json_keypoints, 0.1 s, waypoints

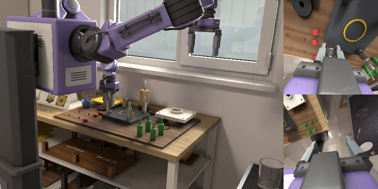R 450 -400 419, 0 0 -100, 0 -100 0, 94. L 460 130 90, 0 -1 -100, 27 -96 1, 33. Base. Camera -537 -947 515, 74 63 -24, 66 -75 4
{"right": {"points": [450.0, -399.6, 539.1, 450.3, -343.0, 418.9, 450.2, -457.0, 419.2]}, "left": {"points": [460.5, 131.2, 210.0, 467.6, 105.0, 90.1, 453.4, 155.8, 89.8]}, "base": [0.0, 0.0, 0.000]}

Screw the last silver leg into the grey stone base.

{"right": {"points": [449.6, -399.2, 537.9, 449.6, -342.2, 417.9, 449.7, -456.2, 418.0]}, "left": {"points": [460.2, 131.5, 209.8, 481.4, 114.6, 90.0, 439.9, 147.1, 89.7]}}
